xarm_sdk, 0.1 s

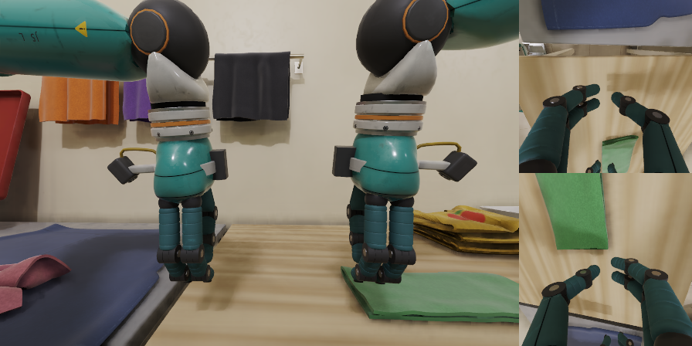R 453 -88 857, 26 4 -97, -97 0 -26, 15, tips 0 -17 145, 12 16 147, -12 16 146. L 443 106 854, 25 -3 -97, 97 2 25, 16, tips 0 17 145, 12 -16 147, -12 -15 146. Base. Head 6 0. Camera 182 9 959, 100 10 0, 10 -100 0
right.set_servo_cartesian([453.2, -87.7, 857.1, -165.2, 2.0, -89.5])
right.set_gripper_position(103)
right.move_thumb(0.0, -16.5, 145.5)
right.move_index(11.5, 15.8, 146.6)
right.move_middle(-11.5, 15.9, 146.4)
left.set_servo_cartesian([442.8, 105.7, 853.5, 165.5, 2.2, 90.7])
left.set_gripper_position(106)
left.move_thumb(0.0, 17.0, 145.4)
left.move_index(11.5, -16.0, 146.6)
left.move_middle(-11.5, -15.5, 146.3)
base.move(0.0, 0.0, 0.0)
head.move(5.6, 0.0)

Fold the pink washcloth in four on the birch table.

right.set_servo_cartesian([453.1, -88.1, 857.2, -165.2, 2.0, -89.5])
right.set_gripper_position(101)
right.move_thumb(0.0, -17.1, 145.3)
right.move_index(11.5, 15.9, 146.4)
right.move_middle(-11.5, 15.6, 146.3)
left.set_servo_cartesian([442.6, 105.0, 853.8, 165.5, 2.2, 90.7])
left.set_gripper_position(105)
left.move_thumb(0.0, 17.7, 145.4)
left.move_index(11.5, -16.7, 146.6)
left.move_middle(-11.5, -15.4, 146.3)
base.move(0.9, 31.3, 0.0)
